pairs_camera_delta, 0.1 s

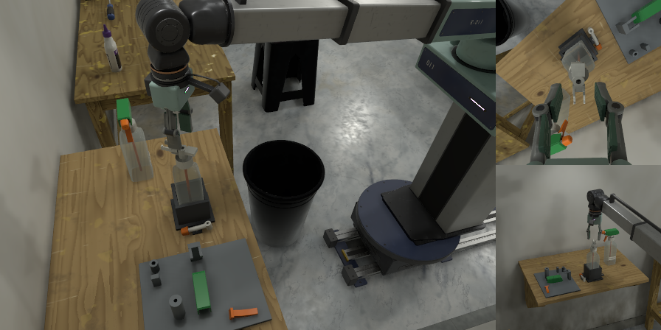R -135 -63 731, -1 69 72, -29 69 -67, 43. Camera 1543, 1 -69 -72

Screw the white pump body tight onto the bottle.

position x=+0 y=+3 z=+4 rotation rx=+0.0 ry=+0.0 rz=+0.0
